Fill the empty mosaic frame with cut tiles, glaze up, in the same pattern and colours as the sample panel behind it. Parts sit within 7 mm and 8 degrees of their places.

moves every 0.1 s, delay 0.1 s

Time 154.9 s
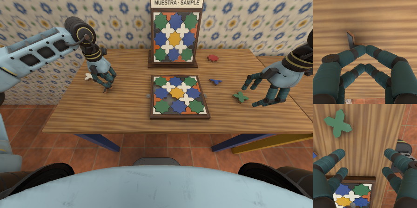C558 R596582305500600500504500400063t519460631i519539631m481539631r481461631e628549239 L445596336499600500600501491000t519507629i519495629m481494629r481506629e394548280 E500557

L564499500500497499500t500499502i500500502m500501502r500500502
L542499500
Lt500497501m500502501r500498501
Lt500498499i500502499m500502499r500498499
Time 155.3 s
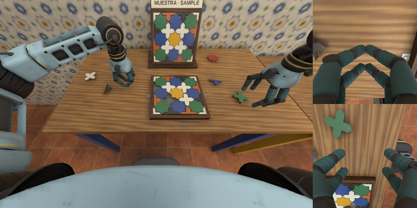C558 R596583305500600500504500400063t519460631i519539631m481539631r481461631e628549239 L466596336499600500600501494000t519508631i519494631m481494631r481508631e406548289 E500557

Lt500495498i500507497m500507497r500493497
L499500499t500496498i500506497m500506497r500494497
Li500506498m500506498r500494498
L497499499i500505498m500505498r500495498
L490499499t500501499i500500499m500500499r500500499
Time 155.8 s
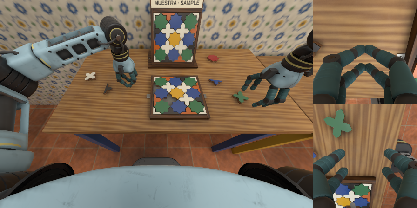C558 R596583305500600500504500400063t519460631i519539631m481539631r481461631e628549239 L468596336500600500600500495000t519506631i519494631m481494631r481507631e407548290 E500557

L479499500t500508500i500492500m500492500r500507500
L467500501500499500500t500511500i500489500m500488500r500511500
L455500501i500490500
L445500501500498500500i500494500
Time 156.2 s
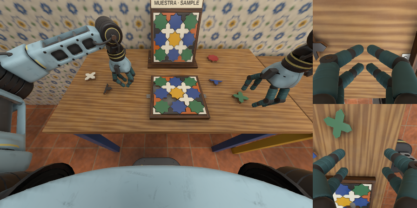C558 R596583305500600500504500400063t519460631i519539631m481539631r481461631e628549239 L463596336500600500600500495009t519513631i519488631m481488631r481512631e404548288 E500557

L439502501
L440506501500498500500
L447511501
L460516500
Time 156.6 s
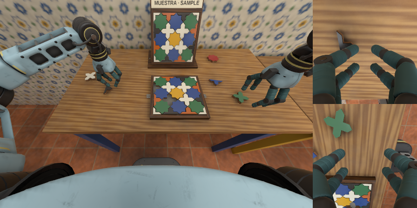C558 R596583305500600500504500400063t519460631i519539631m481539631r481461631e628549239 L445597337501600500600499497019t519518631i519482631m481482631r481518631e394550280 E500557

L474518500500499501500
L486513500
hold
L498502499500500500500
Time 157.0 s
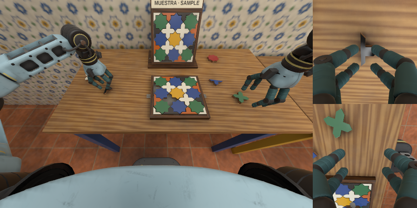C558 R596583305500600500504500400063t519460631i519539631m481539631r481461631e628549239 L435602338500600500600500498019t519518631i519482631m481482631r481518631e390552276 E500557

hold
hold
L500506499
L500511499
L500514499
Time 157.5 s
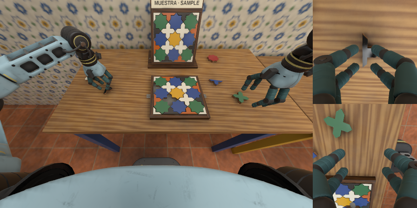C558 R596583305500600500504500400063t519460631i519539631m481539631r481461631e628549239 L434603338500600500600500498019t519518631i519482631m481482631r481518631e390552276 E500557

L500513499
L500510499
L500507499
hold
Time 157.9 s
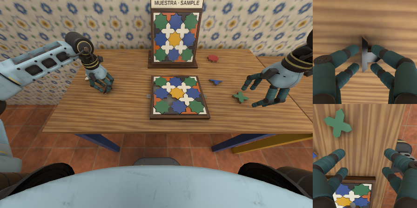C558 R596583305500600500504500400063t519460631i519539631m481539631r481461631e628549239 L434607338500600500600500498019t519518631i519482631m481482631r481518631e390553276 E500557

hold
hold
L500500499t500496500i500505500m500505500r500495500
hold
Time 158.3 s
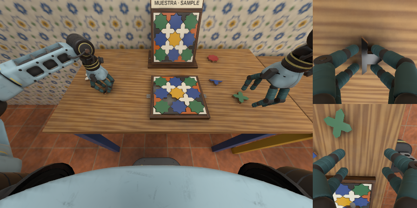C558 R596583305500600500504500400063t519460631i519539631m481539631r481461631e628549239 L434608338500600500600500498019t519518631i519482631m481482631r481518631e390554276 E500557

Lt500496500m500505500
Lt500495500i500505500m500505500r500495500
Li500505500m500505500r500495500
Lt500495500i500505500m500505500r500495500
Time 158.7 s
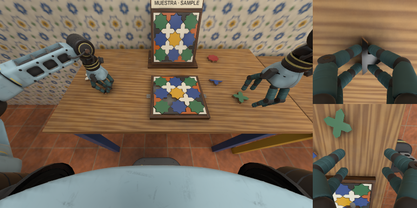C558 R596583305500600500504500400063t519460631i519539631m481539631r481461631e628549239 L434608338500600500600500498008t519512631i519488631m481488631r481513631e390554276 E500557

Lt500498499i500503499m500503499r500497499
Lt500495497i500508496m500508496r500493496
Lt500492496i500513493m500513493r500488494
Li500513494m500513494r500487494
L500498499
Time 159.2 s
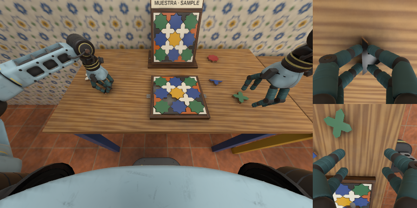C558 R596583305500600500504500400063t519460631i519539631m481539631r481461631e628549239 L434608338500600500600500498006t519511631i519489631m481489631r481511631e390554276 E500557

L500492499
L501483499
L510473499
L521467499
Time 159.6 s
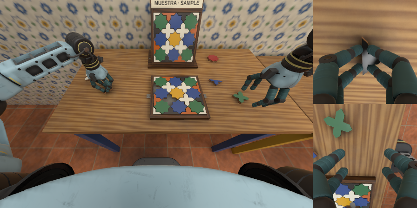C558 R596583305500600500504500400063t519460631i519539631m481539631r481461631e628549239 L435606338500600500600500498005t519511631i519489631m481490631r481511631e390553276 E500557

L540471499e520487521
L555479499e527488526
L565489498500499500500
L570495498
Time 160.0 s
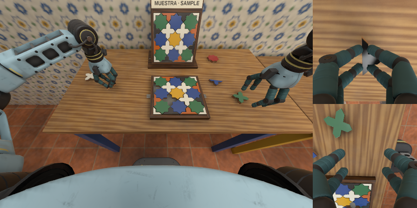C558 R596583305500600500504500400063t519460631i519539631m481539631r481461631e629549239 L445598338500600500600500498005t519511631i519489631m481490631r481511631e395550281 E500557

L571497498
L572499497
L572499497
L572500497500499499500
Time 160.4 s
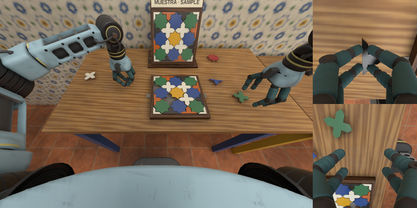C558 R596582305500600500504500400063t519460631i519539631m481539631r481461631e628549239 L467596337500600500600500499005t519511631i519489631m481490631r481511631e408547290 E500557

L568501498
L562503498
L549507498
L535509498
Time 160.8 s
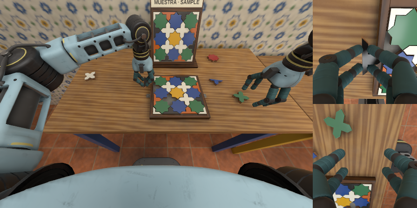C558 R596582305500600500504500400063t519460631i519539631m481539631r481461631e628549239 L490596337500600499600500500005t519511631i519489631m481490631r481511631e425547297 E500557

L520508499
hold
hold
L500500499501500500500
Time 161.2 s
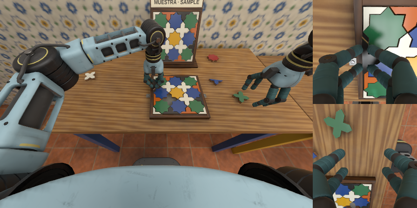C558 R596582305500600500504500400063t519460631i519539631m481539631r481461631e628549239 L499598337500600499600500500005t519511631i519489631m481490631r481511631e432548299 E500557

hold
hold
L499503499
L499506499
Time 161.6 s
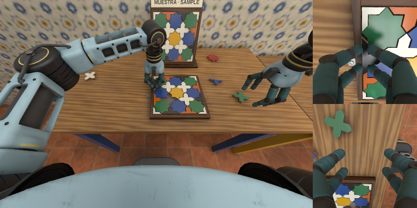C558 R596582305500600500504500400063t519460631i519539631m481539631r481461631e628549239 L499599337500600500600500500005t519511631i519489631m481490631r481511631e432548299 E500557

L499508500500501500500
L499507500
L499505500
L499504499t500494498i500509496m500509496r500491496
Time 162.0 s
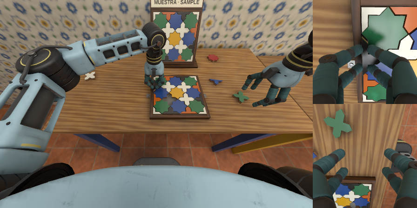C558 R596582305500600500504500400063t519460631i519539631m481539631r481461631e628549239 L499601337500600500600500499005t519511631i519489631m481490631r481511631e433549299 E500557

Lt500498499i500503499m500503499r500497499
Lt500501500i500499500m500499500r500501500
Lt500503500i500497500m500497500r500503500
Lt500504500i500496500m500496500r500504500
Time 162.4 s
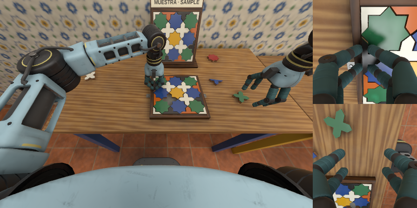C558 R596582305500600500504500400063t519460631i519539631m481539631r481461631e628549239 L499602337500600500600500499007t519512631i519488631m481489631r481512631e433550299 E500557

hold
Lm500497500
Lt500501500
L499498499i500499500
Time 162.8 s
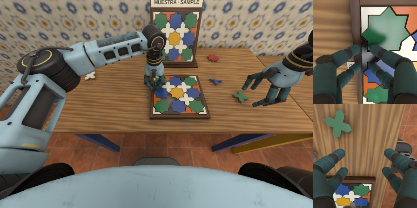C558 R596582305500600500504500400063t519460631i519539631m481539631r481461631e628549239 L499602337500600500600500499015t519516631i519485631m481485631r481516631e432550299 E500557

L499492499
L496485500t500506500i500493500m500494500r500506500
L484482503500499500500t500518500i500482500m500482500r500518500
L468483507500497500500t500522500i500478500m500478500r500522500
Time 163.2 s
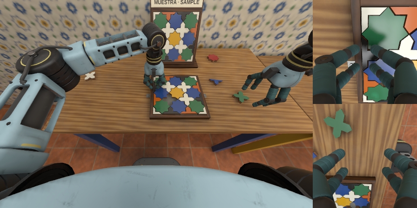C558 R596582305500600500504500400063t519460631i519539631m481539631r481461631e628549239 L499600337500600500600500499019t519517631i519483631m481483631r481517631e432549299 E500557

L451488511500496500500
L440493514500495500500
L434497516500495500500
L431499517500494500500r500502500
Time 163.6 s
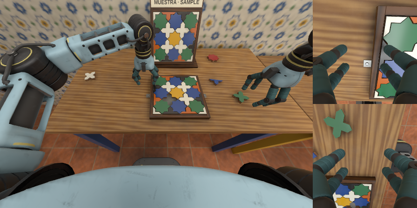C558 R596582305500600500504500400063t519460631i519539631m481539631r481461631e628549239 L486596340500600500600500502060t519539631i519462631m481462631r481537631e423547297 E500557

L430499517500494500500
L430500516500494500500
L430500516500494500500
L430500516500494501500
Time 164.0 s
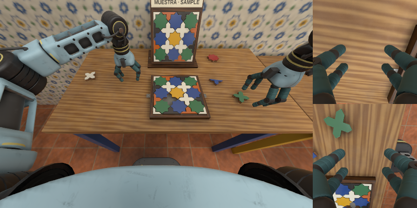C558 R596582305500600500504500400063t519460631i519539631m481539631r481461631e628549239 L465596346501600500600499509062t519539631i519461631m481461631r481539631e410548292 E500557

L430499517500494501500
L431499517500494501500
L431499517500495501500e486497490
L431500517500495501500
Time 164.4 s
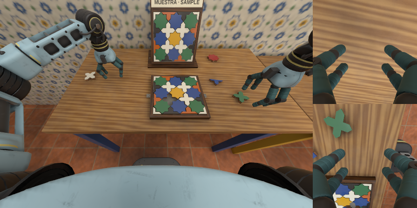C558 R596582305500600500504500400063t519460631i519539631m481539631r481461631e628549239 L443596352501600500599500515062t519539631i519461631m481461631r481539631e402549287 E500557

L430500517501495501500
L432501516501494500500
L436504515501494500500
L443509513500495500500
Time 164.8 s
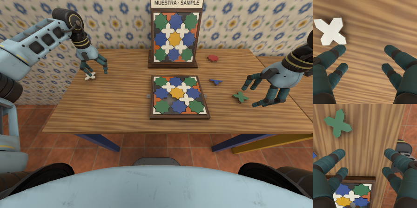C558 R596582305500600500504500400063t519460631i519539631m481539631r481461631e628549239 L421596358500600500598500521062t519539631i519461631m481461631r481539631e399548285 E500557

L457515510500496501500
L471518506
L485514503501498501500
L493508501
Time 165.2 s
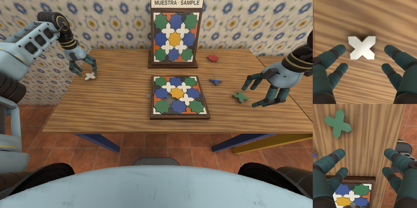C558 R596582305500600500504500400063t519460631i519539631m481539631r481461631e629549239 L405600362501600499597499526062t519539631i519461631m481461631r481539631e400550286 E500557

hold
hold
hold
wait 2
L501499499
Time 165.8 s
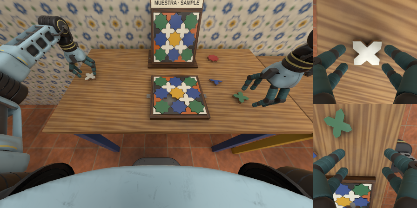C558 R596582305500600500504500400063t519460631i519539631m481539631r481461631e628549239 L403602362500600500596500527062t519539631i519461631m481461631r481539631e400551286 E500557

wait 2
L502505498
L503511497
L503514497
L502513498
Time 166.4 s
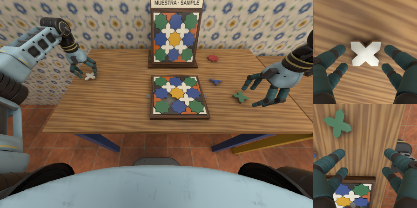C558 R596582305500600500504500400063t519460631i519539631m481539631r481461631e628549239 L404604362500600500596500527062t519539631i519461631m481461631r481539631e400551286 E500557

L501510498
L501507499
hold
hold
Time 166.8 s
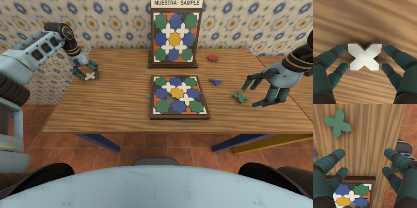C558 R596582305500600500504500400063t519460631i519539631m481539631r481461631e628549239 L405608362500600500596500527062t519539631i519461631m481461631r481539631e400553285 E500557

hold
Lt500495500i500505500m500505500r500495500
hold
Lt500495500i500505500m500505500r500495500
Lt500495500i500505500m500505500r500495500
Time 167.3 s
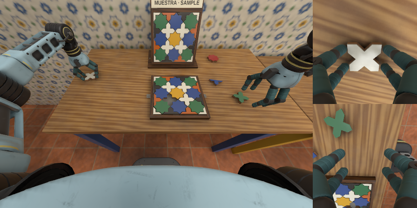C558 R596582305500600500504500400063t519460631i519539631m481539631r481461631e628549239 L405608362500600500596500527056t519536631i519464631m481464631r481536631e400553285 E500557

Lt500499500i500501500m500501500r500499500
Lt500497500i500506499m500506499r500494499
Lt500493499i500512498m500512498r500489498
Lt500491499i500515498m500514498r500486498
L500498498i500513498
L500492498r500487498
L501483498
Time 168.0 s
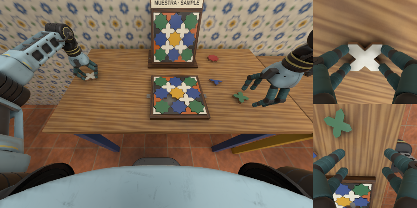C558 R596582305500600500504500400063t519460631i519539631m481539631r481461631e628549239 L405608362500600500596500527050t519533631i519467631m481467631r481533631e400553285 E500557

L509473495500498500500i500513498
L520467491500496500500
L537471484500494500500
L551479479500493500500
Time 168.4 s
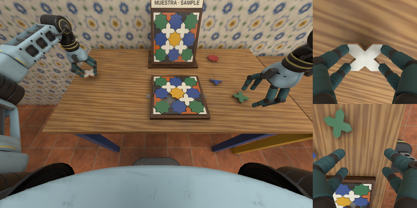C558 R596582304500600500504500400063t519460631i519539631m481539631r481461631e629549239 L408600360500600500596500529050t519533631i519467631m481467631r481533631e399550284 E500557

L560488475500492500500
L564494473499492500500
L566498472499492500500e504496503
L567499472499492499500e508497507
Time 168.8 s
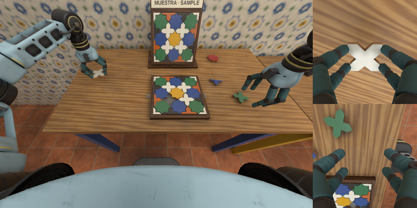C558 R596582305500600500504500400063t519460631i519539631m481539631r481461631e628549239 L427596353499600501593500538050t519533631i519467631m481467631r481533631e397549283 E500557

L568500472500491499500
L568500472500491499500
L568500471500491499500
L568500471499492499500
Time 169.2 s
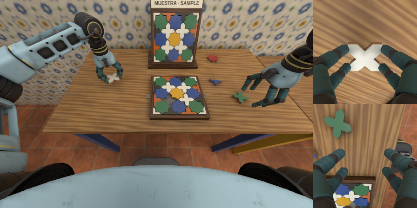C558 R596583305500600500504500400063t519460631i519539631m481539631r481461631e628549239 L448596345499600501589500546050t519533631i519467631m481467631r481533631e399548285 E500557

L568500471499492499500
L567500472499492499500
L567500472500492499500
L566499472500492499500
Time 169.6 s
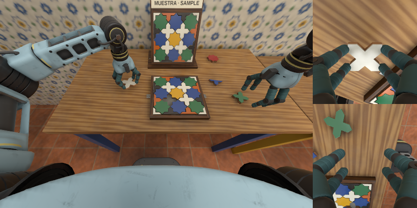C558 R596583305500600500504500400063t519460631i519539631m481539631r481461631e628549239 L470596336500600500584500554050t519533631i519467631m481467631r481533631e407548290 E500557

L566499472500492499500
L566499472500492500500
L566499472500492500500e550496515
L566500472500491499500e551495512
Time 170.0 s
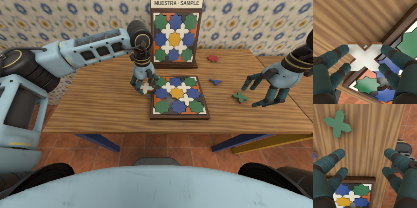C558 R596583305500600500504500400063t519460631i519539631m481539631r481461631e628549239 L491596327499600500579500562050t519533631i519467631m481467631r481533631e420548296 E500557

L562501474500492499500
L556503476500493499500
L544507481500494499500
L532509485
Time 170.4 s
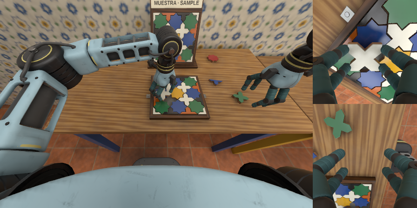C558 R596583305500600500504500400063t519460631i519539631m481539631r481461631e628549239 L511597319499600500573501568050t519533631i519467631m481467631r481533631e436546299 E500557

L518508491500497499500
L509504495
hold
hold
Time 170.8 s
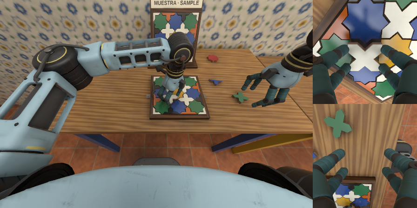C558 R596583305500600500504500400063t519460631i519539631m481539631r481461631e628549239 L518599317500600500571500571050t519533631i519467631m481467631r481533631e443547300 E500557

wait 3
L498499499
L497499499
hold
hold
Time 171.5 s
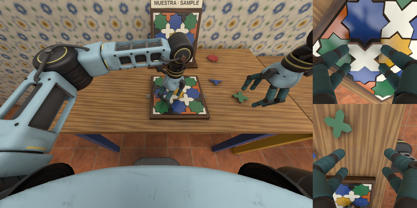C558 R596583305500600500504500400063t519460631i519539631m481539631r481461631e628549239 L518599317500600500571500571050t519533631i519467631m481467631r481533631e443548300 E500557

hold
hold
L499503499
L499506499
L499508499
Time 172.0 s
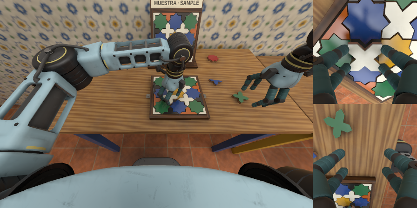C558 R596583305500600500504500400063t519460631i519539631m481539631r481461631e628549239 L517600317500600500571500571050t519533631i519467631m481467631r481533631e443548300 E500557

L499508500
L499506500
Lt500494499i500510499m500510499r500490499
Lt500498500i500503500m500503500r500497500
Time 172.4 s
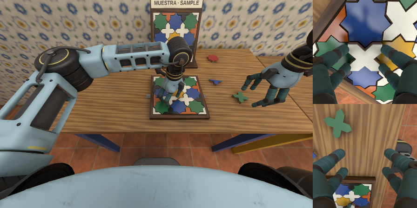C558 R596583305500600500504500400063t519460631i519539631m481539631r481461631e628549239 L517602317500600500571500571050t519533631i519467631m481467631r481533631e443549300 E500557

Lt500501500i500499500m500499500r500501500
L499500499t500503500i500497500m500497500r500503500
Lt500504500i500496500m500496500r500504500
hold
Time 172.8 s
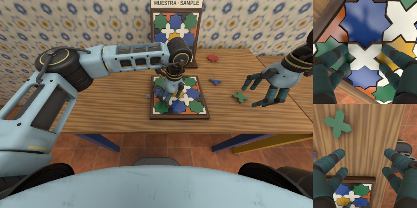C558 R596583305500600500504500400063t519460631i519539631m481539631r481461631e628549239 L517603317500600500571500571054t519535631i519465631m481465631r481535631e443549300 E500557

hold
hold
L500498499
L500492499
L497484498t500502500i500498500m500498500r500502500
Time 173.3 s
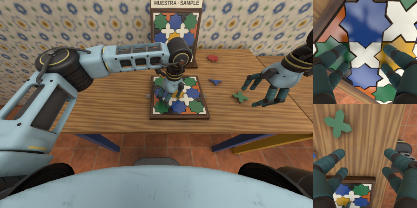C558 R596583305500600500504500400063t519460631i519539631m481539631r481461631e628549239 L517602317500600500571500571059t519537631i519462631m481462631r481538631e443549300 E500557

L484480497
L468479496
L451483494500501500500
L439486492
